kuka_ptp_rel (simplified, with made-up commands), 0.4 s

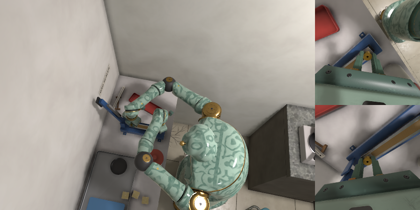R joints 98 33 -78 96 -139 117 134, 578 -146 88, 6 2 -100, -93 37 -5, 23. L joints 121 -17 -103 85 -102 89 -68, 402 -157 88, 0 0 -100, -64 77 0, 24. Torso joints 160. Base. Camera 313 366 1494, 9 -44 -90, -97 -25 2

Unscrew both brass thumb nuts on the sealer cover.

R: PTP_REL {A1 5.09, A2 0.50, A3 -6.69, A4 -0.08, A5 7.15, A6 -6.13, A7 -44.04}
R: GRIP(0.0)
L: PTP_REL {A1 -1.87, A2 0.38, A3 1.62, A4 -0.35, A5 -2.92, A6 2.59, A7 46.86}
L: GRIP(0.0)
